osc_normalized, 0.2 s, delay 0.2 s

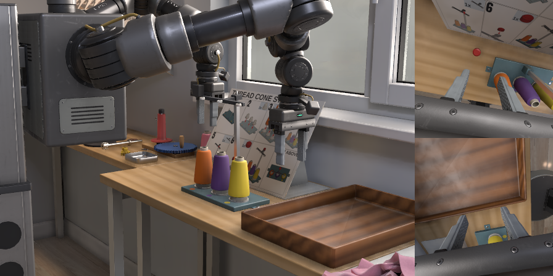R 521 -246 166, 0 0 -100, -99 -14 0, 60. L 535 194 190, 0 0 -100, 14 -99 0, 52. Base. Camera -324 -1345 482, 48 86 -19, 87 -49 1

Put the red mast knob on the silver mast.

[0.000, 0.000, 0.000, 0.000, 0.000, 0.000, -0.09, 0.000, 0.045, -0.265, -0.001, 0.004, -0.014, 0.06, 0.000, 0.000, 0.000]
